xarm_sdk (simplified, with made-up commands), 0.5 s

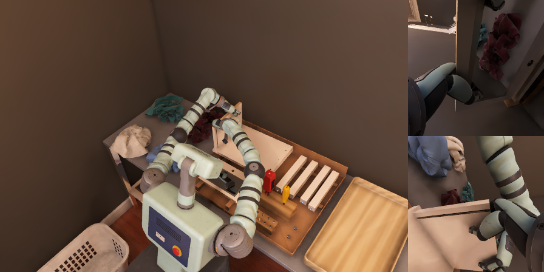R 624 256 199, 49 25 -84, -11 97 22, 9, tips 9 29 102, 17 50 104, 1 51 105. L 771 257 192, 58 -5 -81, 2 100 -5, 9, tips 7 -26 103, 17 -47 105, 3 -48 104. Base. Camera -333 -604 1373, 50 52 -69, 65 -75 -9
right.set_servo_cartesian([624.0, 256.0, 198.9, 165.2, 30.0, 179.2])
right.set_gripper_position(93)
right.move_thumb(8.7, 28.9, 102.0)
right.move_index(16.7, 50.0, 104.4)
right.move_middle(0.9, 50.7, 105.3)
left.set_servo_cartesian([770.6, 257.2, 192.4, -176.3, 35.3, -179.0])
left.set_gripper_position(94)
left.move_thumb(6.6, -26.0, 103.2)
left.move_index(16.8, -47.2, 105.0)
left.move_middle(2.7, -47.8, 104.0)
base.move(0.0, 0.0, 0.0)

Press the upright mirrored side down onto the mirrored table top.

right.set_servo_cartesian([627.9, 257.6, 180.8, 165.4, 30.1, 180.4])
right.set_gripper_position(0)
right.move_thumb(20.9, 71.1, 69.9)
right.move_index(16.4, 18.5, 84.2)
right.move_middle(4.9, 31.0, 94.4)
left.set_servo_cartesian([774.5, 257.9, 172.8, -176.9, 34.9, -180.2])
left.set_gripper_position(0)
left.move_thumb(20.9, -72.8, 69.2)
left.move_index(15.8, -13.5, 80.9)
left.move_middle(4.5, -31.0, 94.2)
